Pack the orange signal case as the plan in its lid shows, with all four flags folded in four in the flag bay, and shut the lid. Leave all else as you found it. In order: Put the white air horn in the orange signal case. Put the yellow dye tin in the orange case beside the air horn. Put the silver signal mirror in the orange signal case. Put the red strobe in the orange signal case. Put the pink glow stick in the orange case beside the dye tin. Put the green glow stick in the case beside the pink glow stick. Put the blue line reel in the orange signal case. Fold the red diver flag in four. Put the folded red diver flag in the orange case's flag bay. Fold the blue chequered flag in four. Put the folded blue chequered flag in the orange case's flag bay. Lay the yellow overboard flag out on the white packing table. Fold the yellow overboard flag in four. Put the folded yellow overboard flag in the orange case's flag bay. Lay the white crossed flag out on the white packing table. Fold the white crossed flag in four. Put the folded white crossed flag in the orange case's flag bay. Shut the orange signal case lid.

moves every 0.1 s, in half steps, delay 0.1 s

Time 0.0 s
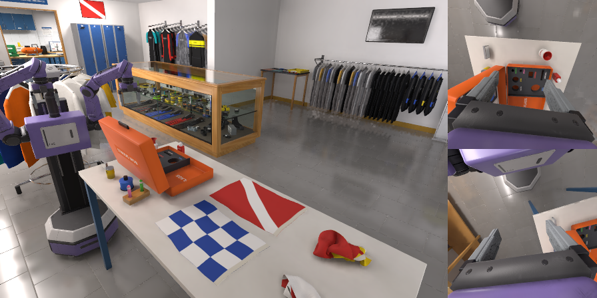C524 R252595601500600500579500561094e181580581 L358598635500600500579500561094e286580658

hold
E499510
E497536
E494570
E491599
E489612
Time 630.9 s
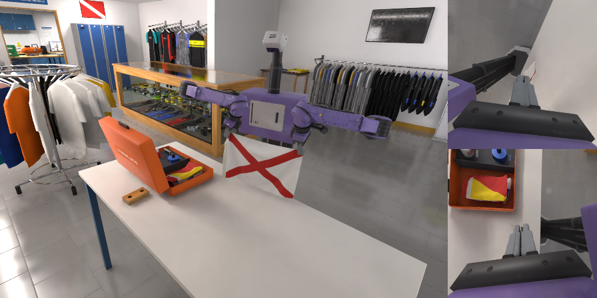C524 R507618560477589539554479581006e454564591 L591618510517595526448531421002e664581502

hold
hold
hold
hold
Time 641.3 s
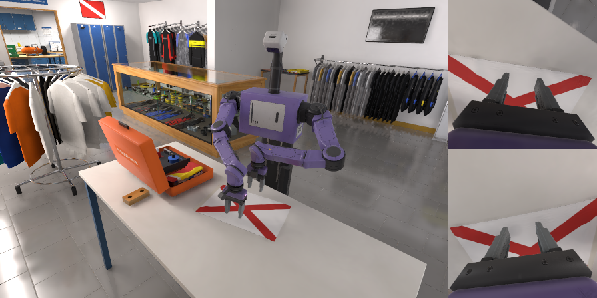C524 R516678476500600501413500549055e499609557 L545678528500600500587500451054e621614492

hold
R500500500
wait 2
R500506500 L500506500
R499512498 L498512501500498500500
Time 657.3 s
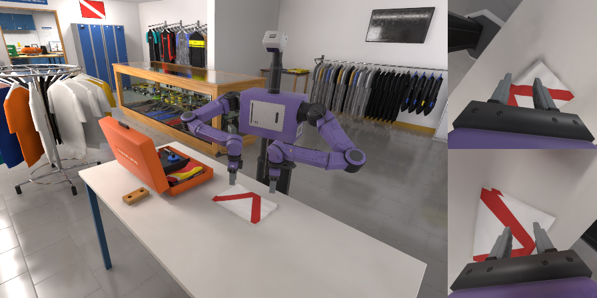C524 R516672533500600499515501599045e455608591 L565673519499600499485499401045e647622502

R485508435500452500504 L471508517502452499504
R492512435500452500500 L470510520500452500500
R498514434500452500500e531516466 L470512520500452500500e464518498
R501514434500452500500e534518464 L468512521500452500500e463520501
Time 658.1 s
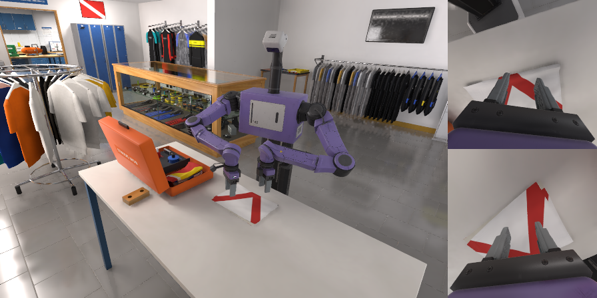C524 R512676513500600501464499593052e463612580 L556676525500600500536500407052e636627501

R504516435499452498503e544510465 L467512522500454500503e461516504
R504514440500456500500e546510464 L470512520500456500500
R503514445500460500500 L473512518500462500500
R502510457498470501500 L479508515500470500500
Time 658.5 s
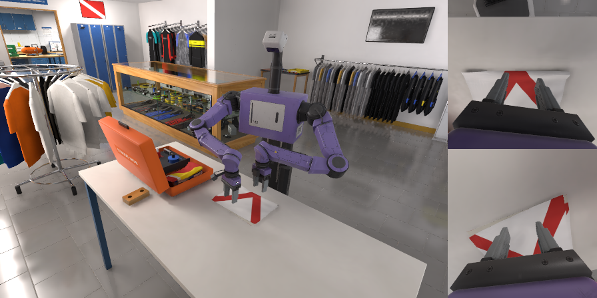C524 R513678503500600501442500581055e470614574 L551678529500600500558500419055e630629502

R501506469498478501500 L484506509500478500500
L490502506
R499500491
hold
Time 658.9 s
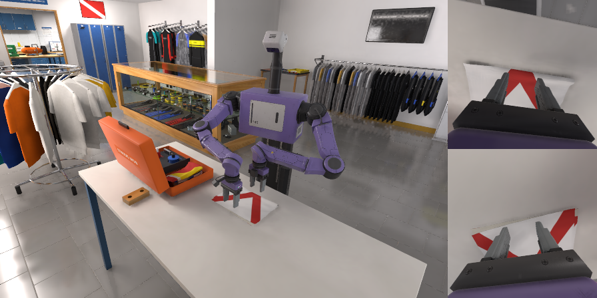C524 R513679497500600501431499572055e474614571 L548680531500600500569500428055e626630502

hold
hold
R501506502 L501504502
R502512503 L499512503
R503522505 L499522503
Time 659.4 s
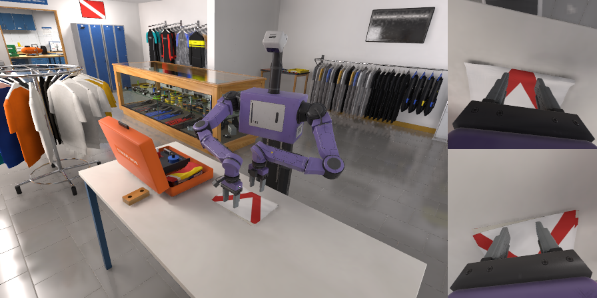C524 R513680496500600500430500572055e475614571 L548680531500600500570500428055e626630502

R502530508 L497532502
R503538510 L496538500e503518517
R503540510 L494540501e504520519
R502538508 L496536500
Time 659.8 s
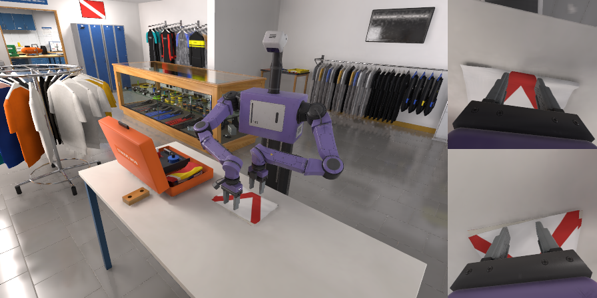C524 R513684497500600500430500572055e475615571 L547684531501600500570500428055e626632503

R503532505e507520508 L497532502
R502524503 L498524501
R501520502 L501520502
L500512500
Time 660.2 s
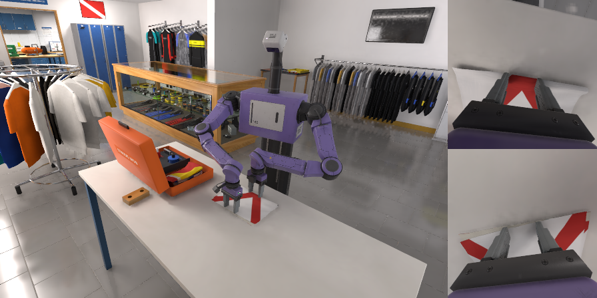C524 R514689499500600500430500572055e476618572 L547689531501600500570500428055e626634506

R500508500 L500508500
hold
hold
R500508500500498500490 L500506500500500500490
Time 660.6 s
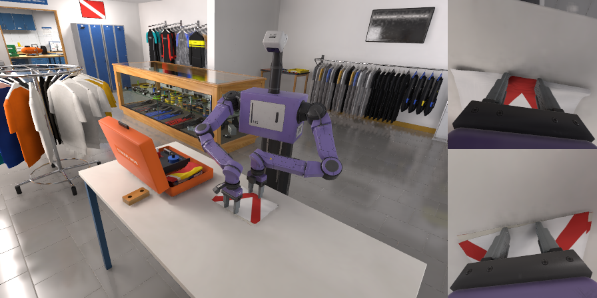C524 R514690499500600500430500572055e476619572 L547690531500600500570500428055e627635506

R500508500500498500490 L500506500500500500490
R500508500500500500496 L502506499500500500497
hold
R500508500502500499490 L502506499502500499490
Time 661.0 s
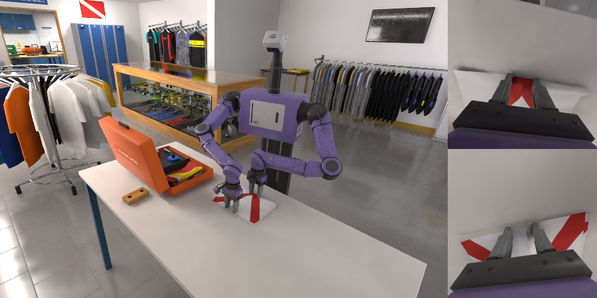C524 R514690499500600500430500571043e476619572 L547690532500600499570500428043e627635506

R498508501502500499490 L502506499502500499490
R498510501502500499496 L501506497502500499496
hold
R498510501500500500490 L501506497502500499490
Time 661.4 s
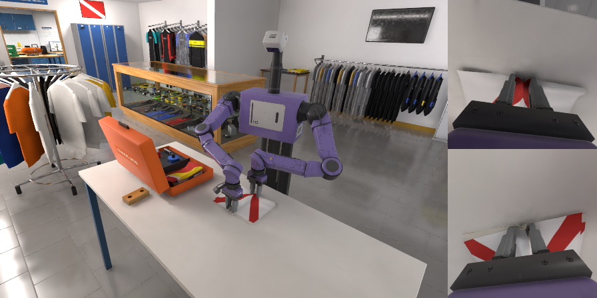C524 R514690498500600500430500571030e476619572 L547690532499600500570500428030e627635506

R498510501501500502490 L501506497500498500490
R497510502501500502496 L502506499499498498495
hold
R497508499502500499491 L500506500502500499492
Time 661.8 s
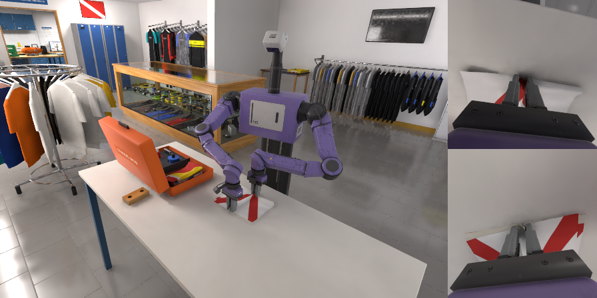C524 R514690498500600499430501571018e476619572 L547690531499600500570500429017e627635506

R497508499502500499491 L500506500502500499492
R497506499502500499495 L501504497502500499495
R497504499501500502495 L501502497502500499495
R496504500501500502495
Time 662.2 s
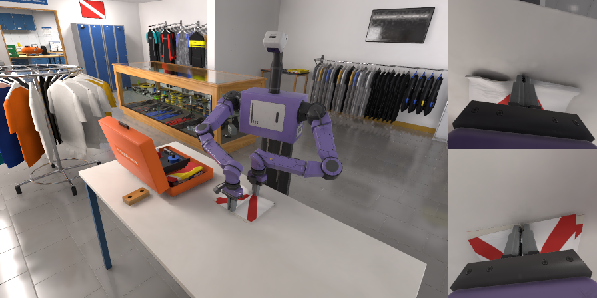C524 R514690499500600499430501571009e476619572 L547690531499600499570500429003e627635506

L500502500
hold
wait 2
R497498499 L500496500
R497492499 L502490499
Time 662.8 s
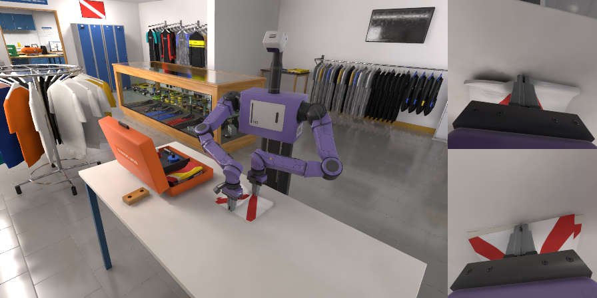C524 R514690499500600500430500571005e476618572 L547690531499600500570500429003e627634506

R497480499 L502478499e498496497
R497468499 L502468499e496492493
R498454501 L501454502e494488490
R498442501 L501444502e490480483
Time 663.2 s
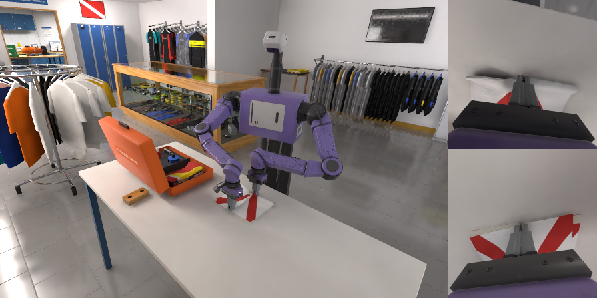C524 R514688498500600500430500572005e475617572 L547687531500600500570500429003e627634505

R497432499 L500434500e487472478
R496424498e485470497 L499426498e484468472
R494414497e484466496 L496416498e479460468
R493406495e483460494 L495408499e475454466
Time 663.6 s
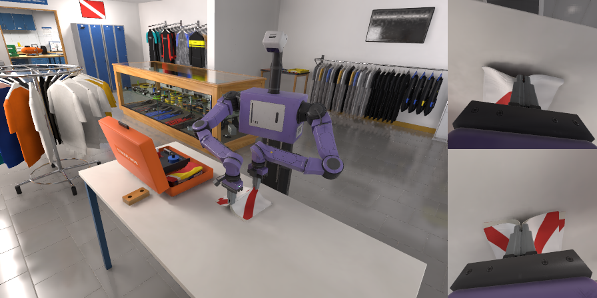C524 R514678499500600500430500572005e473613572 L547678531500600500570500429003e625630502

R493400495e484452493 L494402497e472446463
R491396493e486448492 L494400497e469440463
R490396494e488446491 L494398497e469434463
R490394494e488444491 L494398497e470428464
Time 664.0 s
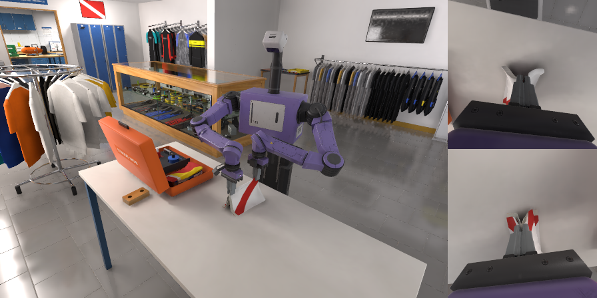C524 R513664498500600500430500572005e470607571 L546663530499600500570500429003e622623497

R490394494e490442492 L494398497e471424466
R493396495e493442492 L494400497e473422470
R493402495e496444493 L494406497e476424475
R493414495e497450495 L495416499e479432480
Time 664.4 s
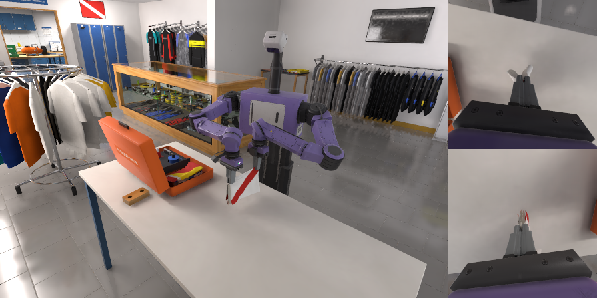C524 R511648497500600500430500572005e469599569 L545648530499600500570500429003e617611491

R494432497 L496434498e483446487
R496450498 L497454499
R496470498 L499472498
hold
